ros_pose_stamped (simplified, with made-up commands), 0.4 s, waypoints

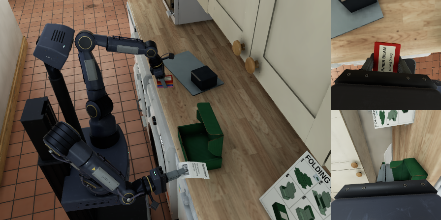R 408 -308 185, 97 26 0, 0 0 -100, 0. L 416 317 133, 28 -3 -96, -9 -100 0, 57. Base. Camera 309 -966 1164, 6 72 -69, 99 -12 -5
right_pose: {position: {x: 0.4076, y: -0.3076, z: 0.1849}, orientation: {x: -0.561, y: 0.430, z: -0.429, w: 0.562}}
right_gripper: {position: 0.0002}
left_pose: {position: {x: 0.4159, y: 0.3170, z: 0.1327}, orientation: {x: 0.989, y: -0.043, z: 0.141, w: 0.008}}
left_gripper: {position: 0.0574}
base: {forward: 0.0000, left: 0.0000, turn_left: 0.000}

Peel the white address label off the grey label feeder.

right_pose: {position: {x: 0.4077, y: -0.3074, z: 0.1849}, orientation: {x: -0.561, y: 0.430, z: -0.429, w: 0.562}}
right_gripper: {position: 0.0000}
left_pose: {position: {x: 0.4160, y: 0.3172, z: 0.1329}, orientation: {x: 0.989, y: -0.043, z: 0.141, w: 0.008}}
left_gripper: {position: 0.0517}
base: {forward: 0.0033, left: -0.0149, turn_left: 0.009}
